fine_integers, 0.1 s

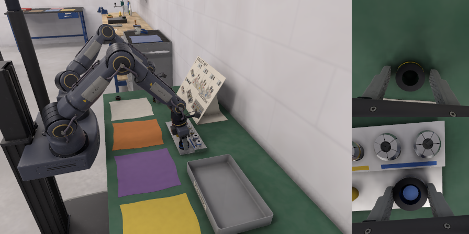R 567 -202 890, 17 0 -98, 0 -100 0, 49. L 548 336 875, 13 1 -99, 9 -100 0, 60. Base. Camera 262 -1088 1596, 25 82 -51, 96 -29 0
56656,-20192,88972,-31270,50,-2724,4944,54849,33646,87544,-31260,-1338,-2092,5974,0,0,0

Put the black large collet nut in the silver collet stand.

56667,-20200,88620,-31268,50,-2731,3948,54849,33648,87540,-31260,-1339,-2092,5974,0,3,1
